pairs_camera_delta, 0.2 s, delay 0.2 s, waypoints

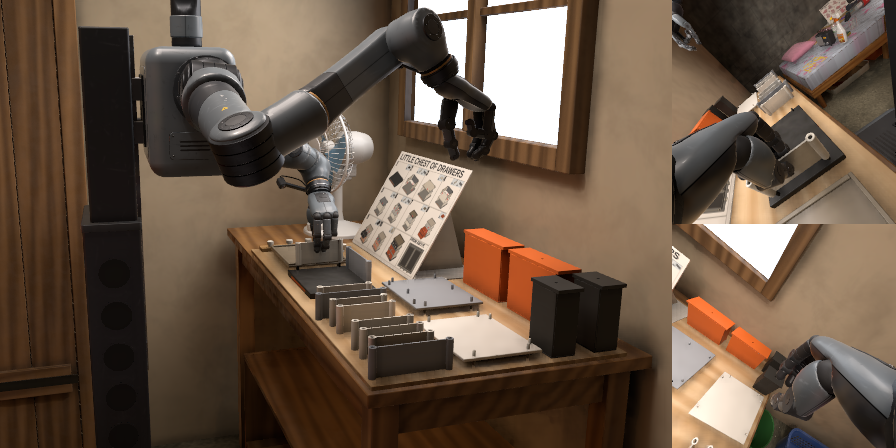R 223 -127 1268, -1 98 21, 96 -5 29, 19, tips 16 29 124, 25 64 124, 6 65 125, -13 40 67. L -42 54 1792, 1 99 11, -29 -10 95, 0, tips 17 -39 123, 24 -52 125, 6 -52 123, -14 -43 56. Base. Camera 1262, 1 -98 -21

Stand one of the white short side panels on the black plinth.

R: position x=+0 y=+0 z=+0 rotation rx=+0.0 ry=+0.1 rz=+0.3 grip=+1 thumb thumb_x=+0 thumb_y=+0 thumb_z=+0 index index_x=+0 index_y=+0 index_z=+0 middle middle_x=+0 middle_y=+0 middle_z=+0 ring ring_x=+0 ring_y=+0 ring_z=+0 | L: position x=-1 y=+15 z=+3 thumb thumb_x=+3 thumb_y=-22 thumb_z=-10 index index_x=-1 index_y=+13 index_z=-5 middle middle_x=+0 middle_y=+8 middle_z=-5 ring ring_x=+0 ring_y=+1 ring_z=+0 | base forward=+0 left=+0 turn_left=+0.0
